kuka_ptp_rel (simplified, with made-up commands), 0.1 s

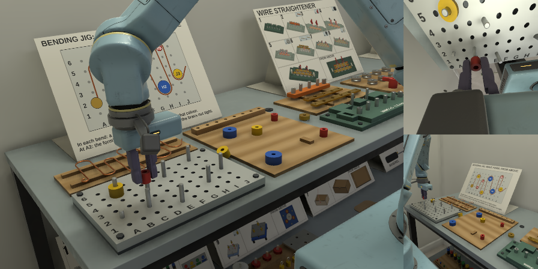R joints -27 32 30 108 -36 54 53, 376 361 82, -1 0 -100, 3 -100 0, 17. Torso joints 458. Camera -156 589 368, 78 -51 -37, -57 -82 -6

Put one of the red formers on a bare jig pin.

PTP_REL {A1 -0.08, A2 0.28, A3 -0.17, A4 0.11, A5 -0.07, A6 -0.45, A7 0.24}
GRIP(0.0)
